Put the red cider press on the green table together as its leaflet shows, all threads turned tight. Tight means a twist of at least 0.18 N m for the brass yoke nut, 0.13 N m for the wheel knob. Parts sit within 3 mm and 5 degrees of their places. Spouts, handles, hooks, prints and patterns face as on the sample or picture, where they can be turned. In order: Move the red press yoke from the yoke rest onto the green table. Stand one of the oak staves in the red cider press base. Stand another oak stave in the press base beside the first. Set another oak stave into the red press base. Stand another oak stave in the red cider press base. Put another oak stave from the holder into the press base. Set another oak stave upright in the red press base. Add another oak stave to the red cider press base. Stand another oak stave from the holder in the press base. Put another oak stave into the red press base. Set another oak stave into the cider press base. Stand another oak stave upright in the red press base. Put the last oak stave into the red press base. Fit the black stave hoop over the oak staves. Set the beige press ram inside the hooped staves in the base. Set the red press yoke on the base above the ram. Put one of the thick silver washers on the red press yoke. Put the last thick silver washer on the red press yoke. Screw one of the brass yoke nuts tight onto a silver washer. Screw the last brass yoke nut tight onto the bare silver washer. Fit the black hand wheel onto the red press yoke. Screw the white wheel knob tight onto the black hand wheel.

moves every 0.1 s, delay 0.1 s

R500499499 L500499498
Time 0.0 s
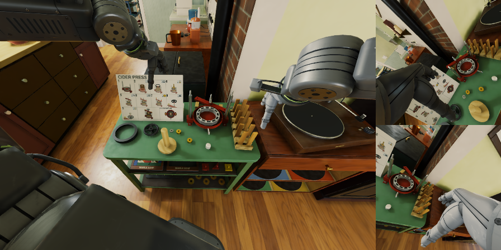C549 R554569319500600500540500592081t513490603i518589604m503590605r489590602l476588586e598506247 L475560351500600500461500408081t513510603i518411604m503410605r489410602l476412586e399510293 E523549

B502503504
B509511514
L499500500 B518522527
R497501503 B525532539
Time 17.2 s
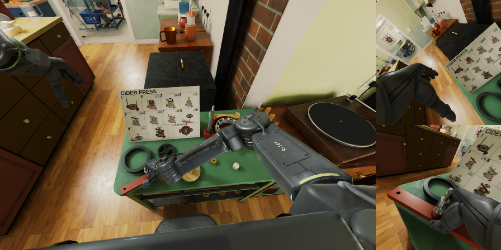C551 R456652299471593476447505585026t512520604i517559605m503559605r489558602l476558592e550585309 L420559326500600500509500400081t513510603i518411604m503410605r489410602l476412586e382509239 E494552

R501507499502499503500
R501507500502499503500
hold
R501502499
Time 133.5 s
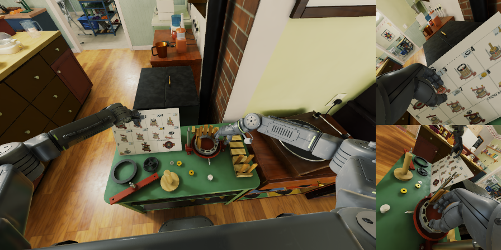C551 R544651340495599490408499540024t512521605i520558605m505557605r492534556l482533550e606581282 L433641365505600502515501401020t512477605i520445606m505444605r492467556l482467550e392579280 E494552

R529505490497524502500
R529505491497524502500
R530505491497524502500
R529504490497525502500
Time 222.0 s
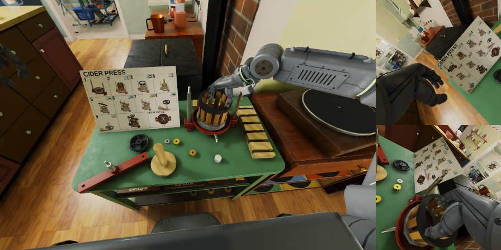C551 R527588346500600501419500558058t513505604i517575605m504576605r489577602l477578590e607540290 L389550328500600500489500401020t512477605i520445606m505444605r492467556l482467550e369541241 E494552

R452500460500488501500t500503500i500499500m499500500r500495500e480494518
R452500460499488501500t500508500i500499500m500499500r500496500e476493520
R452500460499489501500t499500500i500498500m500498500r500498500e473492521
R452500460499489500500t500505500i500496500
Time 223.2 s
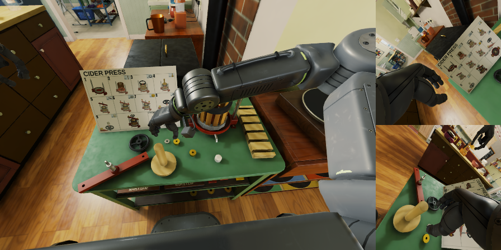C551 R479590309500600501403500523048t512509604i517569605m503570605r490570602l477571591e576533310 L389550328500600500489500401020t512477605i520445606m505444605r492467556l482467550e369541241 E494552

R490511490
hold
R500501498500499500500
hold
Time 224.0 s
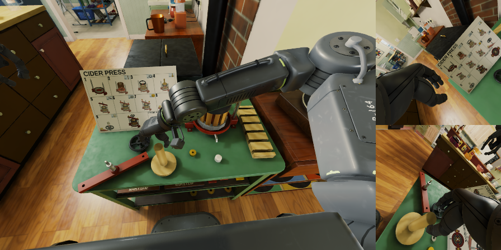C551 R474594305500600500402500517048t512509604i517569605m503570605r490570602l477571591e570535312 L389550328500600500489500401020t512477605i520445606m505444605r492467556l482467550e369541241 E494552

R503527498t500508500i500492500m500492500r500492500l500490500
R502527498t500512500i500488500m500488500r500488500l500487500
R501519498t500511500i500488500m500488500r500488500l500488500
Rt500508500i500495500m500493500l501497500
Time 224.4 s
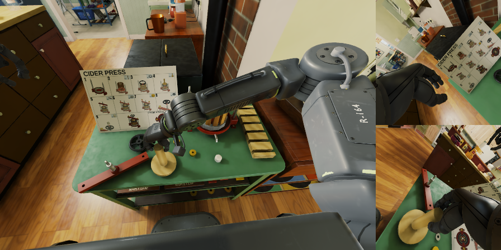C551 R474602304500600500402500517030t513518605i517560605m503560605r490561602l476560591e569540313 L389550328500600500489500401020t512477605i520445606m505444605r492467556l482467550e369541241 E494552

R501503499t500504499m500500499l501498500
Rt501511497i500496499m500499499r500498500
Rt502517495i500493498m500497499l500499500
Rm500496499
R501493499t501516496i500490498m500493499r500497500l500497500e500492499
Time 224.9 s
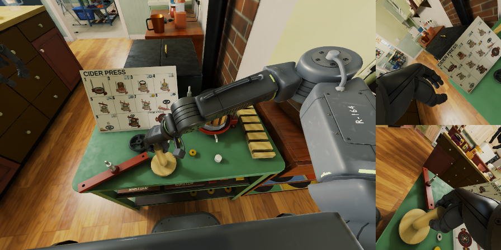C551 R474603304500600501402500517025t513521604i517558605m503559605r490555602l477557592e569542314 L389550328500600500489500401020t512477605i520445606m505444605r492467556l482467550e369541241 E494552

R501479499500501500500e501483497
R501462499500502500500i500489497e502472494
R501445499500503500500m501493498
R504435501500504500500
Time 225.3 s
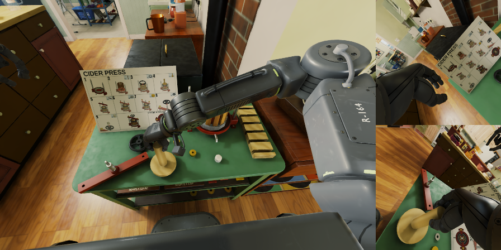C551 R474598304500600500402500518024t513521604i518557606m503559606r490552602l477554592e569537312 L389551328500600500489500401020t512477605i520445606m505444605r492467556l482467550e369541241 E494552

R508431505500504500500
R515434513500504500500
R523440522500504500500
R532448530500504500500
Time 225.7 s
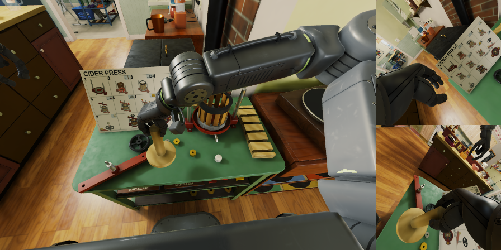C551 R476577306500600501403500523024t513521604i518557605m504559606r490552602l477554592e573526308 L389550328500600500489500401020t512477605i520445606m505444605r492467556l482467550e370541241 E494552

R539457537500505500500e534497484
R543465541500505500500e533501484
R545469543500505500500e530505486
R546471544500504500500e526505487
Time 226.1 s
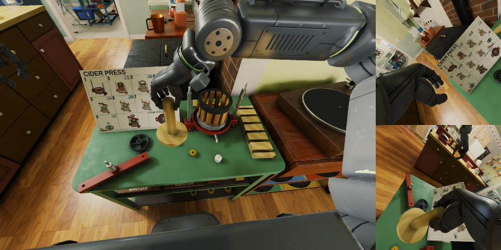C551 R486563316500600501404500527024t513521604i518557605m504559606r490552602l477554592e584524303 L389550328500600500489500401020t512477605i520445606m505444605r492467556l482467550e369541241 E494552

R547472545500504500500
R547472545500505500500
R547472545500505500500
R547472545500505499500
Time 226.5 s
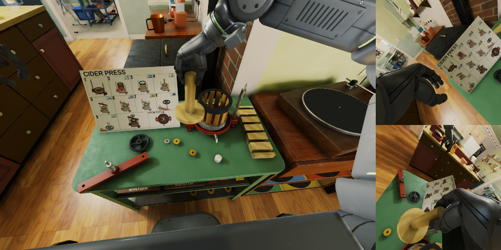C551 R502552332499600500406499533024t513521604i518557605m504559606r490552602l477554592e592526299 L389550328500600500489500401020t512477605i520445606m505444605r492467556l482467550e369541241 E494552

R547473545501505499500e504494494
R546483545501505499500e502492495
R544498543501505500500e503498497
R537516536501505500500e506508499
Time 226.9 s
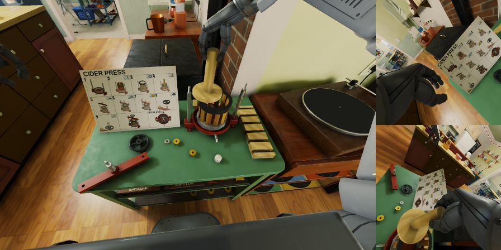C551 R516545345500600500407500537024t513521604i518557605m504559606r490552602l477554592e594526296 L389550328500600500489500401020t512477605i520445606m505444605r492467556l482467550e369541241 E494552

R526533525e508515500
R515538513500503499500t502517495m500493497
R506533505500502499500
R502522501
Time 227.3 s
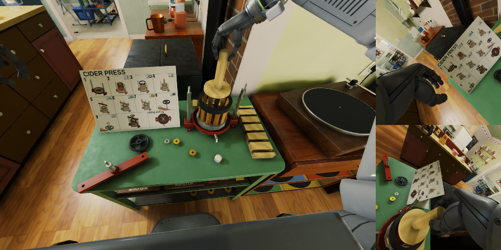C551 R527552357499600500409499542024t513521604i518557605m504558605r490552602l477554592e597529296 L389550328500600500489500401020t512477605i520445606m505444605r492467556l482467550e369541241 E494552

R500513499
hold
hold
hold
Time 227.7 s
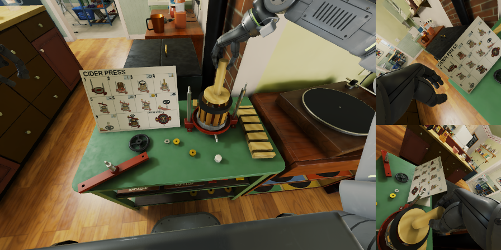C551 R528558357500600500410500543024t513521604i518557605m503558605r490552602l477554592e598532296 L389550328500600500489500401020t512477605i520445606m505444605r492467556l482467550e369541241 E494552

hold
R500505498502500499500
R500511498503500499500
R500517498503500499500
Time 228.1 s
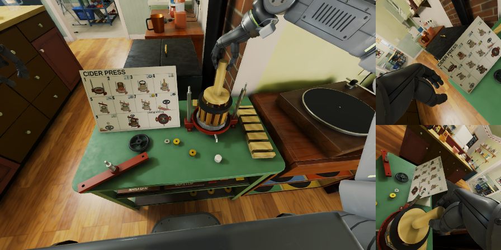C551 R528559357500600501410500543024t513521604i518557605m503558605r490552602l477554592e598532296 L389550328500600500489500401020t512477605i520445606m505444605r492467556l482467550e369541241 E494552

R501520499
R500526498
R500533498
R500538498e504513500
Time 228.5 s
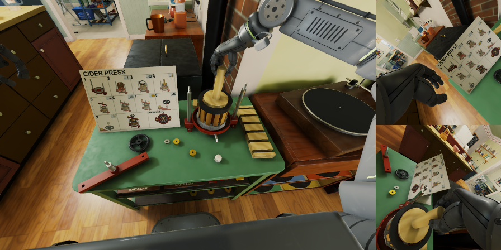C551 R528565357501600503410500543024t513521604i518557605m503558605r490552602l477554592e600535295 L389550328500600500489500401020t512477605i520445606m505444605r492467556l482467550e369541241 E494552

R500541499e503514501
R500540498e502512501
R500538498
R501534498
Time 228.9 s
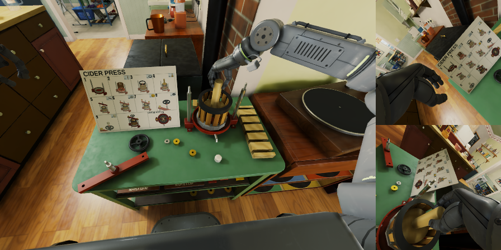C551 R527579357501600503410500543024t514521604i518557605m503558605r490552602l477554592e601539295 L389550328500600500489500401020t512477605i520445606m505444605r492467556l482467550e369541241 E494552

R501529498
R501519499
hold
hold
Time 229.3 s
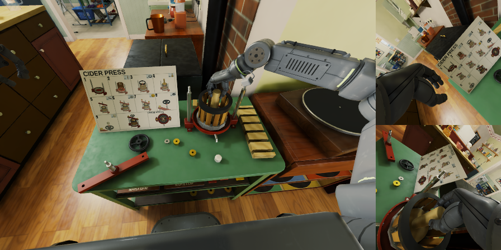C551 R527589357501600503410500543024t514521604i518557605m503558605r490552602l477554592e601543295 L389550328500600500489500401020t512477605i520445606m505444605r492467556l482467550e369541241 E494552

hold
hold
R500505499
R500510500t500513497i499493498m501495498
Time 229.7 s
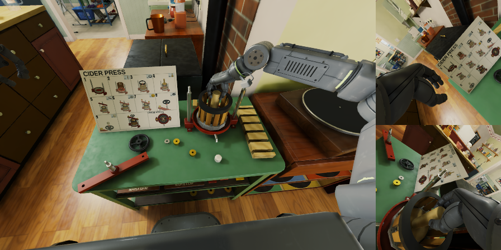C551 R527590357501600503410500543024t514521604i518557605m503558605r490552602l477554592e602543296 L389550328500600500489500401020t512477605i520445606m505444605r492467556l482467550e369541241 E494552

R500511500t500504499i499498499m500498499
R501506500500500500500t500499500i500501500m500501500r500501500
R501502499t500499500r500502500l500502500
Rt500498500i501502500m500502500r500503500l500503500
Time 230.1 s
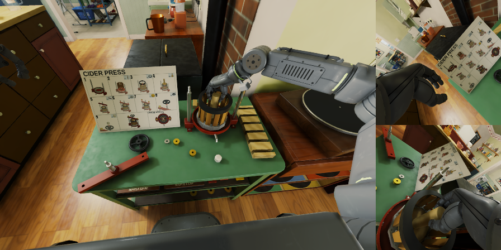C551 R527593357501600503410500543026t513520604i518558605m503559605r490552602l477554592e601545296 L389550328500600500489500401020t512477605i520445606m505444605r492467556l482467550e369541241 E494552

Rt500498500i500502500m500502500r500503500l500504500
Rt500494500i500505500m500506500r500507500l500507500
R500500499i499505500m500505500r500511500l500510500
Rt500496500m500503500r500509500l500509500
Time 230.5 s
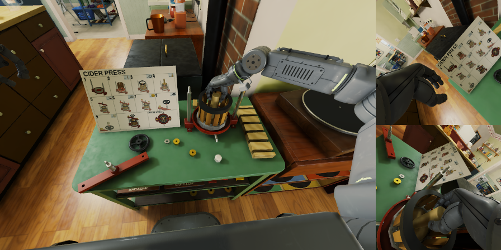C551 R527593357501600503410500543032t513517604i518561605m503562605r490556602l477558592e601545296 L389550328500600500489500401020t512477605i520445606m505444605r492467556l482467550e369541241 E494552

hold
R500492498t499500500
R500478497499501500500
R492472487498503501500t500496500i500505500m500504500r500505500l500504500
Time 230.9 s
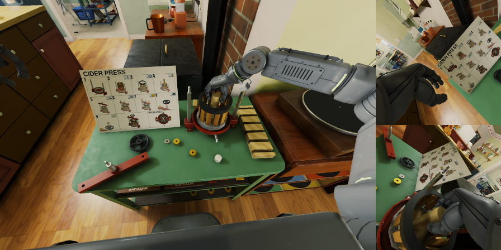C551 R527593357501600503410500543039t513513604i518565605m503565605r490565602l477567592e601545296 L389550328500600500489500401020t512477605i520445606m505444605r492467556l482467550e369541241 E494552

R479477470496505502500t500496500
R467489454495508503500e499485498
R461500445494509504500r500501500
R459507442493510504500l500501500
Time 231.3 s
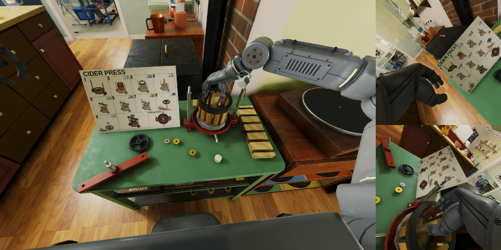C551 R521586350500600500412500547047t513510604i518569605m503569605r489570602l477571592e602541295 L389550328500600500489500401020t512477605i520445606m505444605r492467556l482467550e369541241 E494552

R459510441492510505500
R458510441492510505500
R458511441493510505500
R456511443493510505500
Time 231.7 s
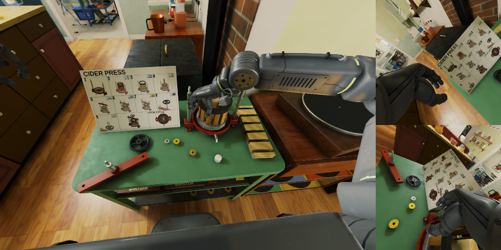C551 R507589331495600492418500557047t513509604i518569605m503569605r489570602l477572592e599538297 L389550328500600500489500401020t512477605i520445606m505444605r492467556l482467550e369541241 E494552

R453511446493511506500e465499524
R448511452493511506500
R442511460494511506500
R437512468494510506500
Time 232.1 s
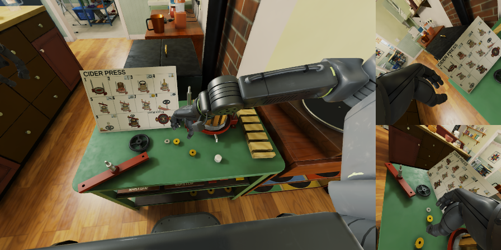C551 R491592314488598486425500566047t513509604i518569605m503569605r489570602l477572592e589538304 L389550328500600500489500401020t512477605i520445606m505444605r492467556l482467550e369541241 E494552

R434511475494510507500e431517527
R432511480494511507500e427518521
R431510483495511507500e427520515
R431510485495511507500e429522509
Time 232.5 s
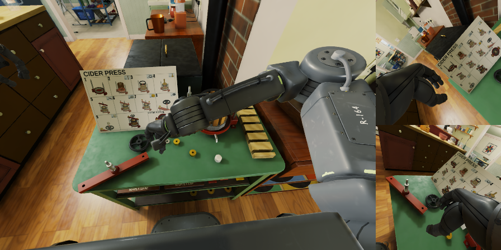C551 R472596305481597482432501573047t513509604i518569605m503569605r489570602l477572592e567542314 L389551328500600500489500401020t512477605i520445606m505444605r492467556l482467550e369541241 E494552

R430511485495511507500e430524503
R434511486495510507500e433523497
R439509487496510507500e441525493 Le500500500
R449507490497508506500e453531491
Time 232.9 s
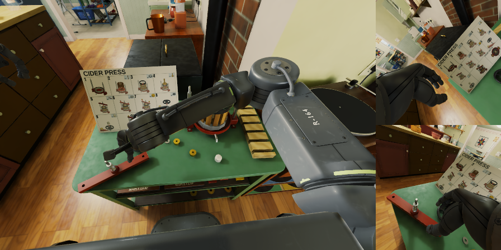C551 R446600300471593479443501582047t513509604i518569605m503569605r489570602l477572592e543549316 L389550328500600500489500401020t512477605i520445606m505444605r492467556l482467550e370541241 E494552

R462506492498507505500e466534491
R476504495e477528492
R488502498e488518495
hold
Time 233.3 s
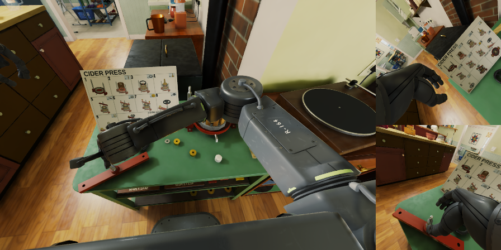C551 R431602297465591478449501586047t513509604i518569605m503569605r489570602l477572592e530559314 L389551328500600500489500401020t512477605i520445606m505444605r492467556l482467550e370541241 E494552

hold
hold
hold
R501513500e501520497
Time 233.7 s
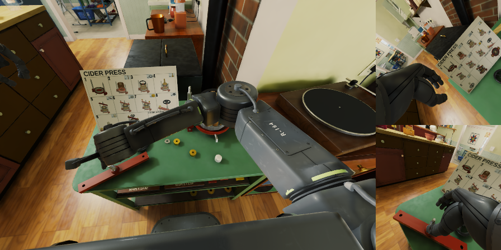C551 R430602297464591479450500586047t513509604i518569605m503569605r489570602l477572592e529561313 L389550328500600500489500401020t512477605i520445606m505444605r492467556l482467550e370541241 E494552

R502527501500500501500e504534495
R502538500e505547491
R502541500e506552487
R502541500e505551484
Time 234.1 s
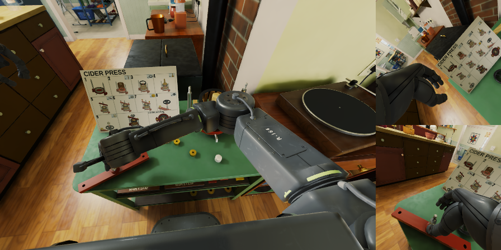C551 R430608297464591478450500586047t513509604i518569605m503569605r489570602l477572592e530569312 L389550328500600500489500401020t512477605i520445606m505444605r492467556l482467550e370541241 E494552

R502540499e505547483
R501536499e504541482
R501531499t500503500i500497500m500497500r500497500l500497500
R501522499t500509500i500492500m500492500r500492500l500491500
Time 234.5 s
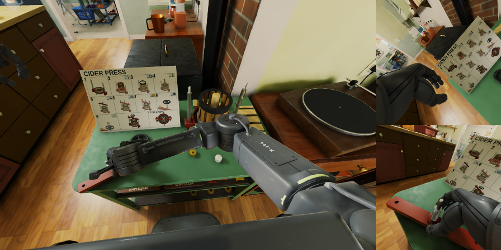C551 R430622297463590478450500586047t513509604i518569605m503569605r489570602l477572592e532585307 L389550328500600500489500401020t512477605i520445606m505444605r492467556l482467550e370541241 E494552

Rt500512500i500488500m500488500r500488500l500488500e501515492
R501505499t500511500i500488500m500488500r500488500l500488500
Rt500505500i500495500m500498500r500494500l500495500
R501500500500501500500t500506498i500499499m500501499r500499500
